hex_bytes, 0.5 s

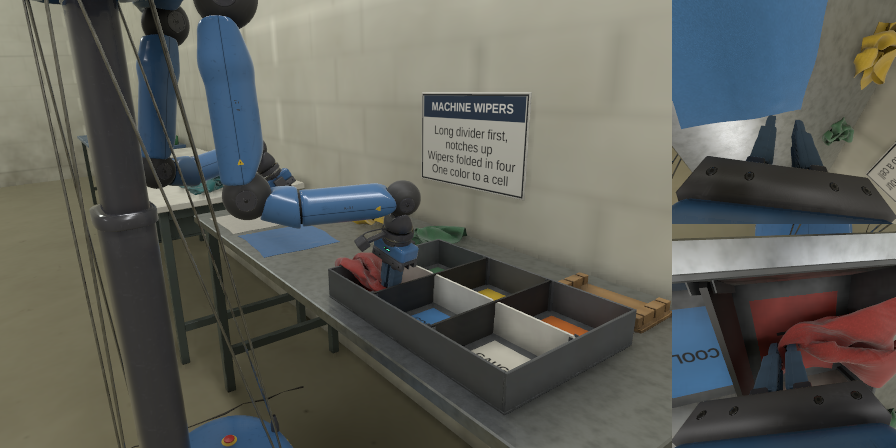R 103 466 1031, -11 98 18, -58 -21 78, 11. L -147 390 1497, 49 87 7, 80 -48 36, 24. Base. Camera 512, -1 29 96, 100 5 0

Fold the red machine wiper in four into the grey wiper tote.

8097B784785F7F781CEF1800800800800800800BD6800800800
